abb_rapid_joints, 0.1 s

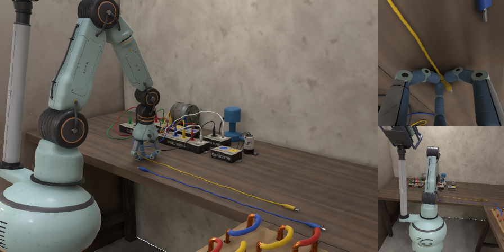R joints 3 7 135 15 28 -141, 303 9 -2, -1 11 -99, -57 82 10, 7, tips 0 -10 130, 12 8 131, -10 1 130. Torso joints 134. Base. Camera -757 -1166 560, 72 64 -26, 66 -75 -1
MoveAbsJ [3.3,7.2,135.0,14.7,28.0,-141.0], vmax, fine, tool0;
g_MoveTo 6.9;
Set_thumb [0.0,-10.0,129.8];
Set_index [12.3,7.6,131.0];
Set_middle [-9.7,1.2,129.8];
Set_torso [133.8];
Set_base [0.0,0.0,0.0];

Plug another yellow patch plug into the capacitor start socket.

MoveAbsJ [3.3,6.3,134.9,14.4,28.9,-140.6], vmax, fine, tool0;
g_MoveTo 0.0;
Set_thumb [0.0,-4.0,126.7];
Set_index [0.4,0.1,123.3];
Set_middle [0.8,-0.7,123.6];
